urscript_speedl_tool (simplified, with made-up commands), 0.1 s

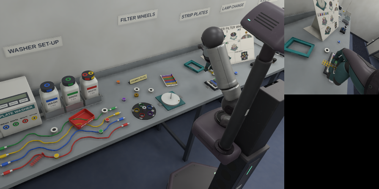R 516 902 1360, -11 98 18, 85 0 52, 5, tips 17 32 107, 18 60 108, 7 45 62, -10 43 55, -22 41 51. Base. Camera 1007, 4 64 76, 100 -6 0

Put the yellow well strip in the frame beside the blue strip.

speedl(in_tool([-0.102, 0.045, 0.157, 0.00, 0.00, 0.00]), a=5)
rq_move(255)
set_thumb([0.000, 0.000, 0.000])
set_index([0.000, 0.000, 0.000])
set_middle([0.000, 0.000, 0.000])
set_ring([0.000, 0.000, 0.000])
set_little([0.000, 0.000, 0.000])
set_base([0.000, 0.000, 0.00])
